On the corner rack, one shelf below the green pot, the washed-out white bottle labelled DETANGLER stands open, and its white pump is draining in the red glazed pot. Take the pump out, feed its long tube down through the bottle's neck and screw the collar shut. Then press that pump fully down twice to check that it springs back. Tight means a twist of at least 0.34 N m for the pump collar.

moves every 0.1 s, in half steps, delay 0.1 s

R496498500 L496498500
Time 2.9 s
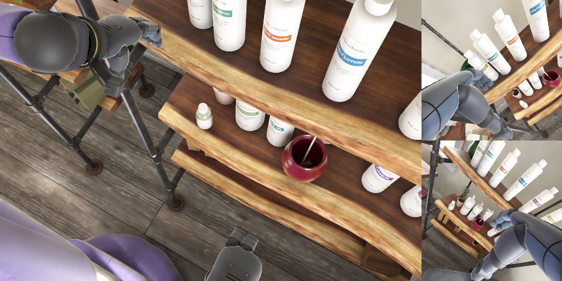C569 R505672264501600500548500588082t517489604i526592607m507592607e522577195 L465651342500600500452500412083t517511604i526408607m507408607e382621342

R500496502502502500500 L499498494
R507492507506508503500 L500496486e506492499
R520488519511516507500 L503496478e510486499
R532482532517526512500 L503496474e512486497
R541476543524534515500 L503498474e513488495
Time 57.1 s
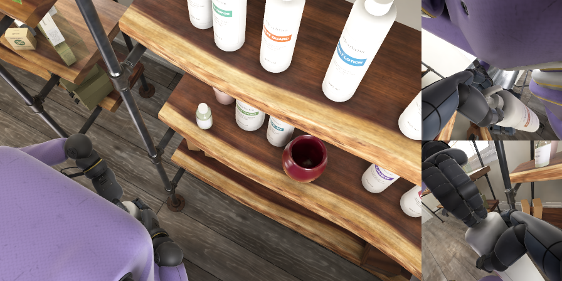C569 R431816310416554508522519596058t517505606i526579607m507579607e483781213 L428798316527592474445538574026t517482606i526441607m507441607e336784337

Lt500493499i500505498m500503499
Lt502478494i500515494m500508497
Lt504466486i500523488m500513494
Lt504464484i500525486m500515494
R498496500500498500500 L500498500502506496500t504463484i500527486m500516494
R498498500500494502500 L500498500505516495500m500516494
R500498498498488504500 L500498498509528491500t504464483
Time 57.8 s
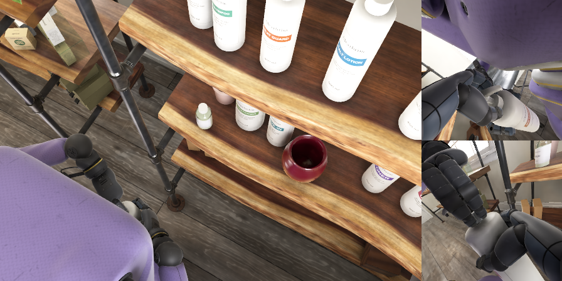C569 R431816311416554508521519596058t517505606i526579607m507579607e483781213 L428798316528592474446538575021t517479605i526443606m507443606e336784338

R500498498495482505500 L500498498514540488500t504463483
R498498498493476507500 L500498498516554486500
R498498498493474507500 L500496498518562482500
R500498498493472507500 L500496498519564480500
R500498498491472507500 L500496498518564482500
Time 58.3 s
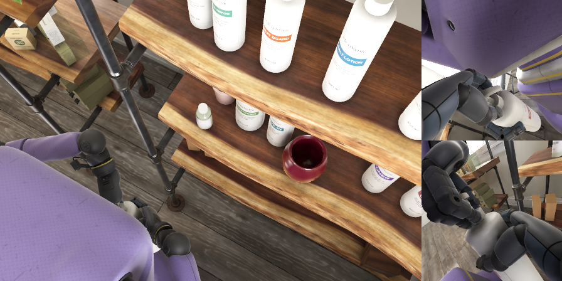C569 R431816310414550491504525597058t517505606i526579607m507579607e493781221 L428798316528592474485531594021t517479605i526443607m507443607e346781346

R500498498491472507500 L500496500518564482500e558484521
R500498500493472507500 L500496498519564480500
R498500498493472507500 L500496498521562480500
R498500498491472505500 L500496498521562480500e549462542
R498498500491474505500 L500496498518560482500e548446554
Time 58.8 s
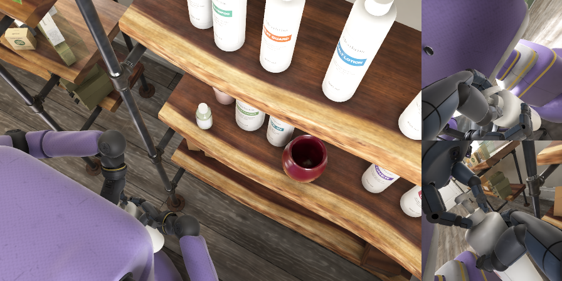C569 R432816310416542466478531592058t517505606i526579607m507579607e498781233 L428798316528592474545512589021t517479605i526443607m507443607e360776352

R500498500493476505500 L500496500516556484500e544442550
R498498500493478505500 L500496498514550484500e541444541
R498500498493478505500 L498496498514548486500e540446537
R498500500493480505500 L498496498514546486500
R498498500493480505500 L500496498514546486500e534462516
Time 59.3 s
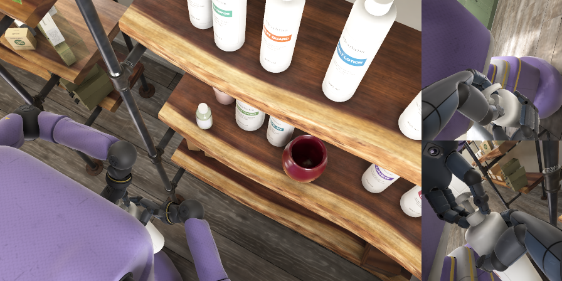C569 R432815309423534446457535583058t517505606i526579607m507579607e499782244 L428798316528592473582492556021t521479606i526443607m507443607e372762364

R498498498493480505500 L500494498514546486500e536456516
R498498500493480505500 L500494498514544486500t495464483
R498500500494478503500 L500496498514544486500
R498500500494478503500 L500496498514544486500t491466484
R498500500494482503500 L500496498514542486500t488467484e527468507
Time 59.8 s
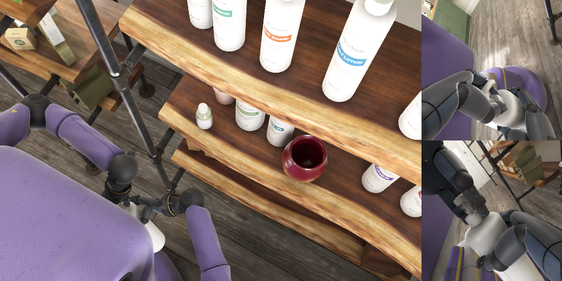C569 R432815309432528432442536573058t516504606i526578606m507578606e498782253 L428799316528592473596477518016t529476605i526444606m507444606e380754367

R498500500494484503500 L500494496512536487500e529458512
R498500500496488502500 L500494496507526491500t484469485i500525486m500515494
R496500500496492502500 L500494498505516495500
L500494498502508496500t482472486
Lt491472486i500523487m500512494
